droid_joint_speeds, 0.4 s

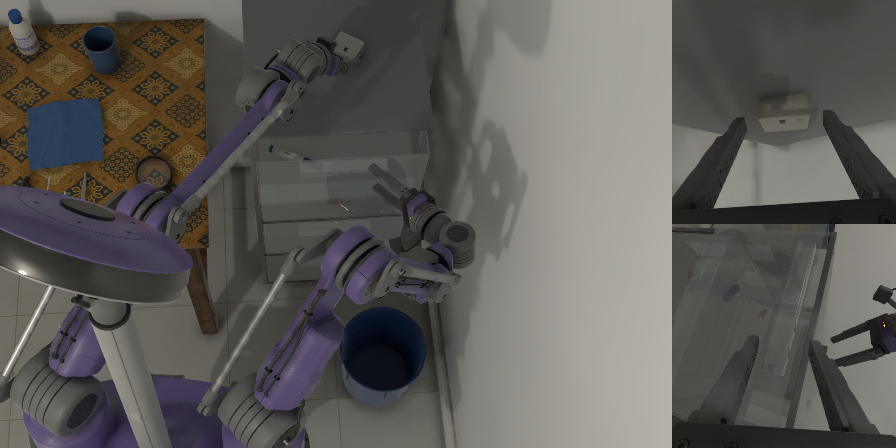R joints 41 37 144 78 85 -5, 469 -335 197, 66 68 -31, 22 22 95, 52. L joints -29 54 87 -11 39 9, 720 -227 260, 63 -27 -73, 40 92 0, 80. Torso joints 264. Camera -385 -280 1875, 41 1 -91, 10 -99 4

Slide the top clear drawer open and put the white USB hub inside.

[-0.10, 0.06, -0.01, 0.00, -0.10, 0.02, 0.50, 0.01, 0.25, -0.10, 0.00, 0.00, 0.00, 0.11, 0.000]
